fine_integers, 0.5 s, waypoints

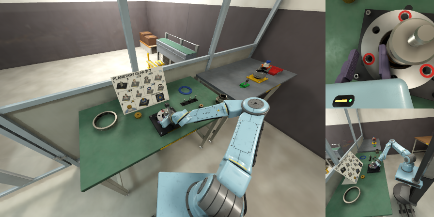R 509 192 70, 50 58 -64, 76 -65 1, 43. Base. Head 2 46. Camera 21 187 672, 70 2 -72, 3 -100 0
50874,19226,7016,-23317,-10817,-10897,4341,0,0,0,280,8007

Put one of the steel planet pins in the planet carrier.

50461,19272,8286,-23659,-11947,-12031,4342,-21,58,-1,277,8006
